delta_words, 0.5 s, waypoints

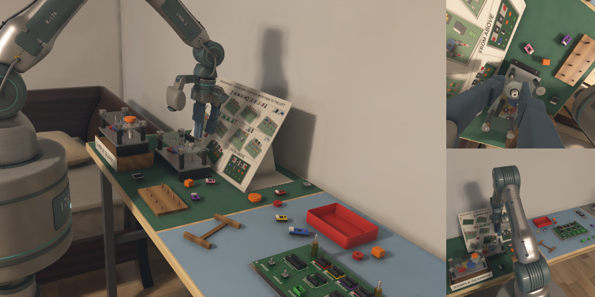R -54 417 1257, -8 100 1, -76 -5 -64, 30. Base. Camera 1363, 2 35 94, 100 -5 0

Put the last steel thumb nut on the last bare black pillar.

R right 5 up 1 near 11 ccw 7 B500500500
